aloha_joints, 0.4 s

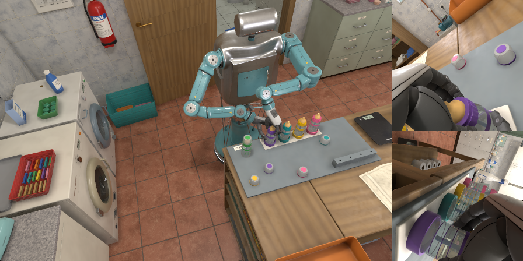R joints 47 41 -70 120 16 -34 -34, 486 -35 935, 87 14 -47, -17 99 -2, 45, tips 15 16 124, 20 76 126, 5 76 125. L joints 91 1 -90 91 49 -103 109, 492 -36 992, 0 0 -100, -92 -38 0, 41, tips 15 -18 124, 21 -74 125, 4 -74 126. Torso joints 322. Base. Camera 1248 -567 2063, -64 9 -76, 25 96 -9
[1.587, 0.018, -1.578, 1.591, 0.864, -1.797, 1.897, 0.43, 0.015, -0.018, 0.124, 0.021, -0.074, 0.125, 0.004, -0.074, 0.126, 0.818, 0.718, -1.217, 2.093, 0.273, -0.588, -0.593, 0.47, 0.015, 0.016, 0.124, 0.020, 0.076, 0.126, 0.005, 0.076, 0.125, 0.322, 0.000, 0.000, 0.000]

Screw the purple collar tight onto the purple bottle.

[1.601, 0.298, -1.593, 1.795, 0.906, -1.230, 1.146, 0.25, 0.017, -0.041, 0.119, 0.021, -0.059, 0.122, 0.004, -0.066, 0.124, 0.817, 0.717, -1.218, 2.090, 0.273, -0.588, -0.593, 0.31, 0.015, 0.038, 0.120, 0.020, 0.062, 0.123, 0.005, 0.069, 0.123, 0.322, 0.000, 0.000, 0.000]
